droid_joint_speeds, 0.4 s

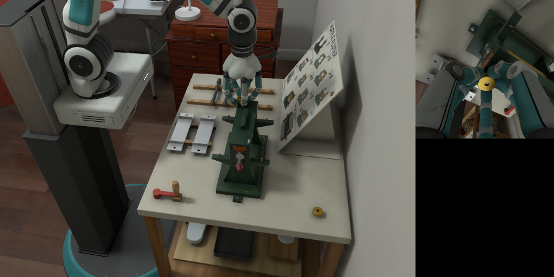R joints -3 10 118 0 52 115, 505 25 190, 0 0 -100, -37 -93 0, 23, tips 0 -15 146, 18 -4 146, 16 15 146, -10 19 148, -8 -14 144. Torso joints 668. Base. Camera 614 -864 835, -18 72 -67, 98 20 -5

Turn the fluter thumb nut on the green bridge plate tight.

[0.00, 0.01, -0.01, 0.00, 0.00, 0.00, 0.83, 0.000, -0.008, 0.002, 0.006, -0.002, 0.001, 0.005, 0.003, -0.001, -0.004, 0.005, 0.001, -0.011, 0.000, 0.001, 0.000, 0.000, 0.000, 0.000]
